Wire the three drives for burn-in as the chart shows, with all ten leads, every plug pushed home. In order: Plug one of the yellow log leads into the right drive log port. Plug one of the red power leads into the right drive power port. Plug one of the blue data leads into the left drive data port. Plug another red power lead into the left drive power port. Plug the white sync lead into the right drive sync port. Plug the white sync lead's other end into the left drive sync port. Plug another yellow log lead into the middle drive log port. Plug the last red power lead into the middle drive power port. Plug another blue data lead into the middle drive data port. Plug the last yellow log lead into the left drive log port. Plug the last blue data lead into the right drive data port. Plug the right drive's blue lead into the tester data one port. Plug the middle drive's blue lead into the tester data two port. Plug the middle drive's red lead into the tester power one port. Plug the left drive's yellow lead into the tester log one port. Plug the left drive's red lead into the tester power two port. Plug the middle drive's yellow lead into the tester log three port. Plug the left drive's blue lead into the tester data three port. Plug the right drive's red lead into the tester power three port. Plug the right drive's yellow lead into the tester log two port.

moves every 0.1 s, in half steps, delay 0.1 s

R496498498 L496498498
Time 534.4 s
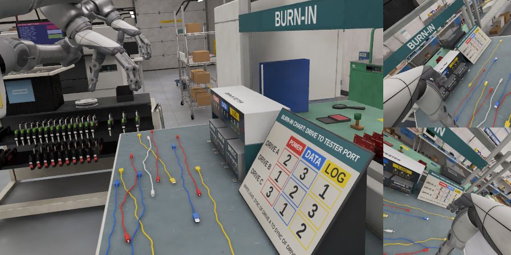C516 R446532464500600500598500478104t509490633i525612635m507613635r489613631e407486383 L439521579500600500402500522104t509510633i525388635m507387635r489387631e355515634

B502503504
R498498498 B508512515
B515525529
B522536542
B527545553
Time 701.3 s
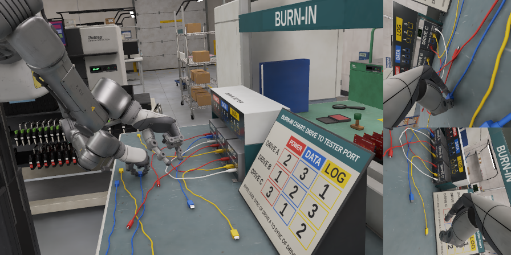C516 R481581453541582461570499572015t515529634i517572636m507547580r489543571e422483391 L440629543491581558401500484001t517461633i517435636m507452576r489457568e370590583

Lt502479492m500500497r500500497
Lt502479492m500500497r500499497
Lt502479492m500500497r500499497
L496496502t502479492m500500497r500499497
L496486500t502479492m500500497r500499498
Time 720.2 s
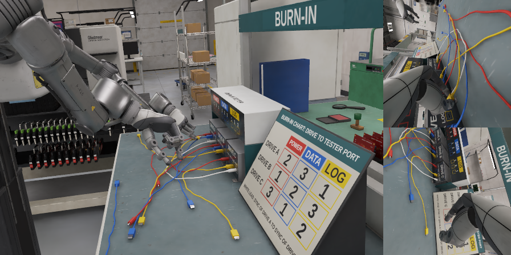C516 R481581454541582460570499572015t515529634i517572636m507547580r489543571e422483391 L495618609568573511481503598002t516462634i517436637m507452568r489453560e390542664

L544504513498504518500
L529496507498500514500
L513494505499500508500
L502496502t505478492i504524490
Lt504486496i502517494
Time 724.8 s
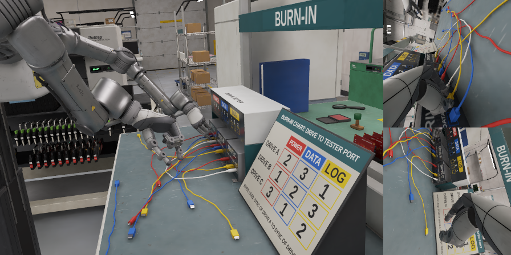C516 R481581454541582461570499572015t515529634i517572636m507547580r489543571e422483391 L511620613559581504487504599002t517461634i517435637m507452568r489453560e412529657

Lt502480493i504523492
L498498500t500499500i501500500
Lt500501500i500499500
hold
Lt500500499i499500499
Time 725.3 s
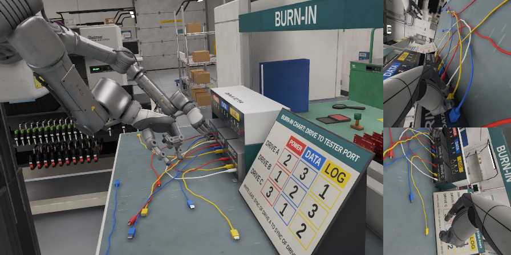C516 R481581454541582461570499572015t515529634i517572636m507547580r489543571e422483391 L511620613559581504487504599005t516463635i517433637m507452568r489453560e412529657

Lt500500499i500500499
Lt499504499i499496499m500500501
Lt499507500i499494499m500500502r500502505
Lt499508500m500501508r500501505
L498498500i500499500m500501505r500501506
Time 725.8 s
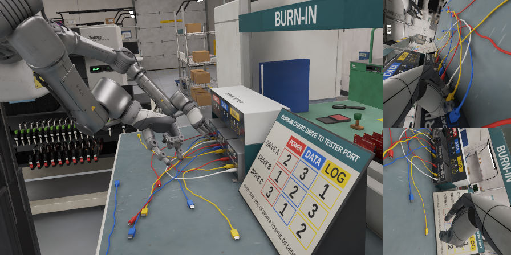C516 R481581454541582461570499572015t515529634i517572636m507547580r489543571e422483391 L511620613559581504487504599009t516467633i516430636m507452568r489453561e412529656

L492490501t499505501m500501508r500501506
L484478500t499505501i500503500m500500506
L470462498r500502504
L455452495t500501501
L451450492t500497500m500500501
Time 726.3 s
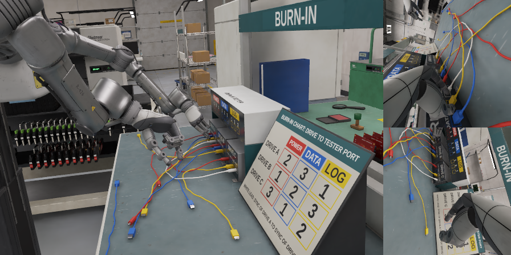C516 R481581454541582461570499572015t515529634i517572636m507547580r489543571e422483391 L508616613559581505487504599016t515473634i516429636m507453579r489456570e409526660

L455458493t501496500m500500501
L469470496
L486486498
Lt500499500
hold
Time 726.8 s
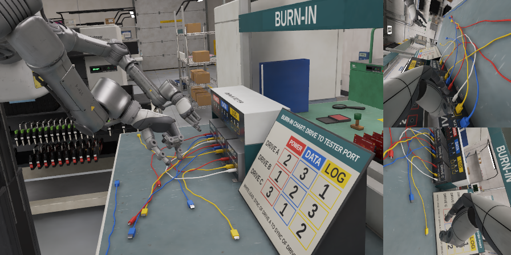C516 R481581454541582461570499572015t515529634i517572636m507547580r489543571e422483391 L499607611559581505487504599012t515470634i516430636m507453580r489457571e403519667

hold
B500496500
B500483500
B500468500
B500459500
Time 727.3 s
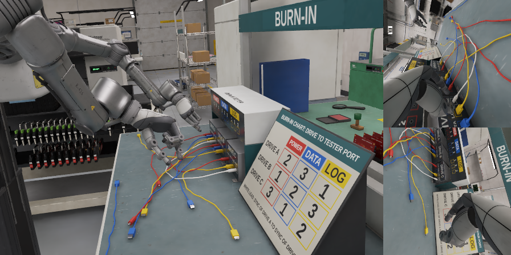C516 R481581452541582460570500572015t515529634i517572636m507547580r489543571e422483388 L499608610559581504487505599012t515469634i516430636m507453580r489457571e403519665

B500460500
B500470500
R495496509498500500500
hold
hold
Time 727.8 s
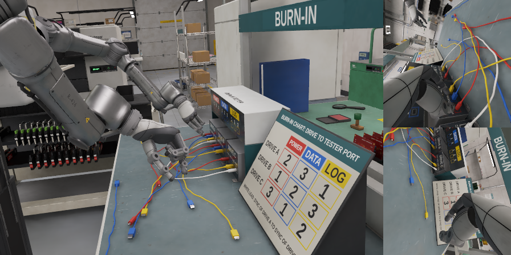C516 R484582432541583461570499572015t515529634i517572636m507547580r489543571e425483372 L502607590559581505487503599012t515469634i516430636m507453580r489457571e406519648

hold
hold
hold
hold
hold
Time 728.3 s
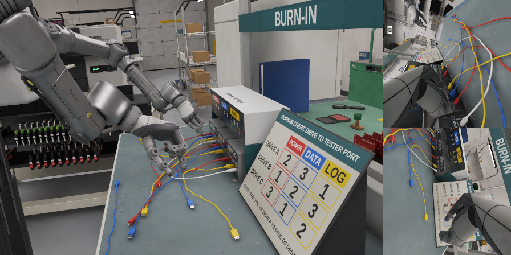C516 R484581435541582460570500572015t515529634i517572636m507547580r489543571e425483373 L502607593559581504487504599012t515469634i516430636m507453580r489457571e406519649

hold
hold
L496498500
L491496493494498499500t500502500i500498500
L483494490486494500500
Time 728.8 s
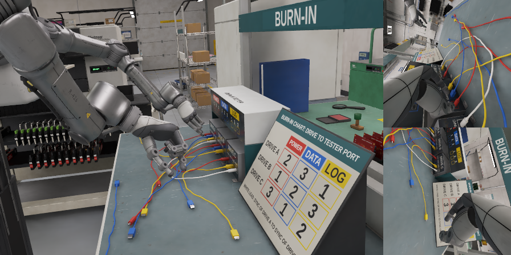C516 R484581436541582460570500572015t515529634i517572636m507547580r489543571e425483373 L501607593559581504487504599012t515469634i516430636m507453580r489457571e405520649

L472492487478492499500
L466490486472490499500
L462490482468488498500
L460490483466486498500
L459492481466486498500
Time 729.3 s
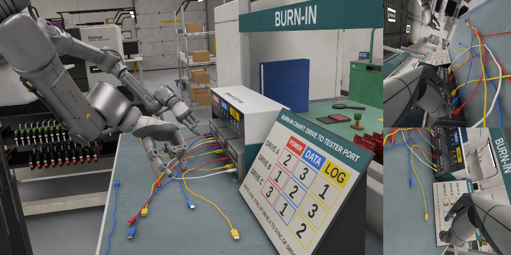C516 R484581435541582460570500572015t515529634i517572636m507547580r489543571e425483372 L495605589559580492480524595014t515471634i516428636m507453580r489457571e394529652

L459490479466486498500
L454490471466482498500
L447492464470478502500
L438494453481472506500
L433494443489468509500
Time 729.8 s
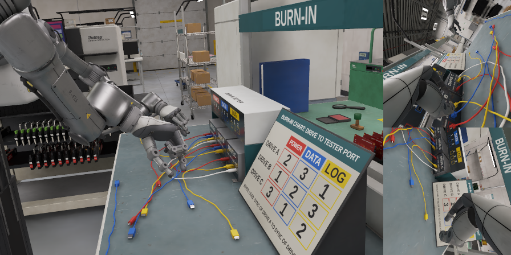C516 R484581435541582460570500572015t515529634i517572636m507547580r489543571e425483372 L484603582561576478466550580014t515471634i516428636m507453580r489457571e373547650

L432496437497466512500
L434496437506466515500
L438498437508466515500
L442498438508466515500
L459498440508468517500
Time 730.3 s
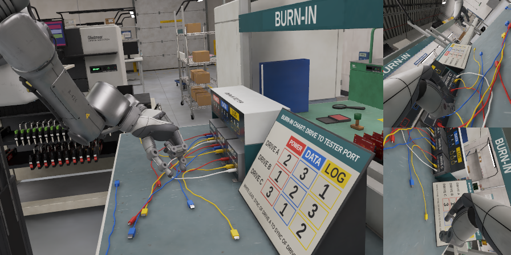C516 R484581435541582460570500572015t515529634i517572636m507547580r489543571e425483373 L467603567555583494439545565015t515471634i516428636m507453580r489457571e349571630

L477496444508468517500
L498498446508466517500
L508498447508466517500
L504498445508468519500
L490498445508468519500e538528393
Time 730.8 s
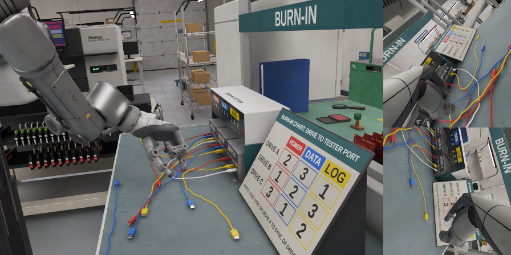C516 R484581435541582460570500572015t515529634i517572636m507547580r489543571e425483373 L462603554541590514416531545015t515471634i516428636m507453580r489457571e348587601

L471498443510468517500e534518415
L455498443510468515500e535510441
L444502452510474513500e531504474
L441506463507480509500e523500493
L440508469507484509500e504502483
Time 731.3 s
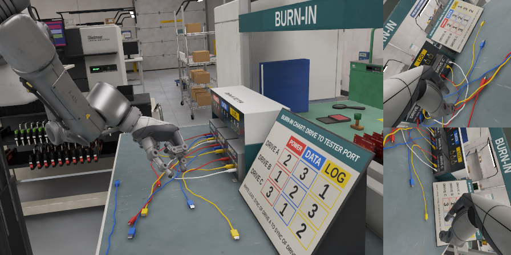C516 R484581435541582460570500572015t515529634i517572636m507547580r489543571e425483373 L453604541521593530404515522015t515471634i516428636m507453580r489457571e355592583

L440510471509484509500e487504461
L436512469509486507500e472504453
L430516470511486507500e465504458
L426518472511486507500
L430520474513486507500
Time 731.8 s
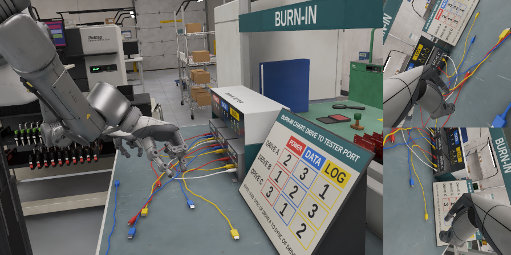C516 R484581435541582460570500572015t515529634i517572636m507547580r489543571e425483373 L434607533510591540401507507015t515471634i516428636m507453580r489457571e348593574

L449528474517482506500
L467538476519478508500
L479536478519478508500
L482530482517482506500
L484522488513486505500e517498472
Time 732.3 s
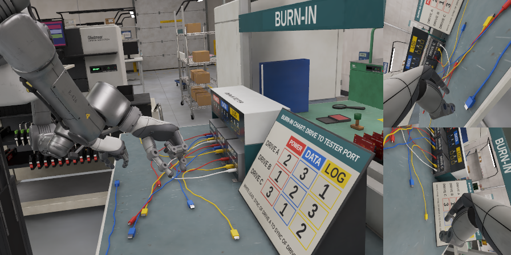C516 R484581435541582460570500572015t515529634i517572636m507547580r489543571e425483373 L424615527498585553400502492015t515471634i516428636m507453580r489457571e345592563

L487516491508490503500e522500485
hold
hold
hold
L498498500500500500500
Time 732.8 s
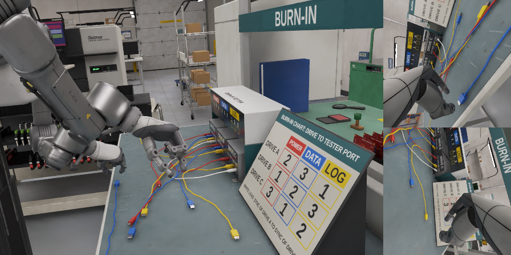C516 R484581435541582460570500572015t515529634i517572636m507547580r489543571e426483373 L421618526492581558401501485015t515471634i516428636m507453580r489457571e347592559

L498502502t500498500i500502500
L500516502500500502500
L500532504i500501500
L500538504
L500540502500502500500
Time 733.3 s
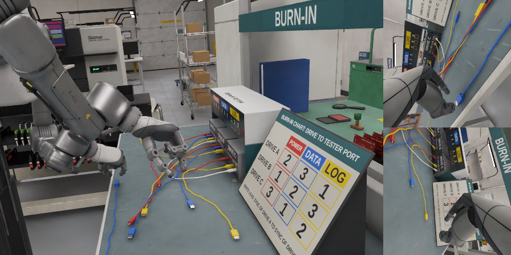C516 R484581435541582460570500572015t515529634i517572636m507547580r489543571e425483373 L422622526491581558401500485012t515470634i516429636m507453580r489457571e347592559

L500536502
L498528502
L498514502
hold
hold
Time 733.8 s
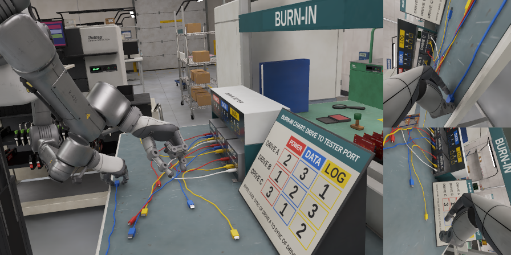C516 R484581435541582460570500572015t515529634i517572636m507547580r489543571e425483373 L422629526491580559401500485012t515469634i516429636m507453580r489457571e347592560

Lt500498500i500502500
Lt501495500i501506500
hold
L496504502t501494500i501507500
Lt501495500i501508499
Lt501495500i501509499
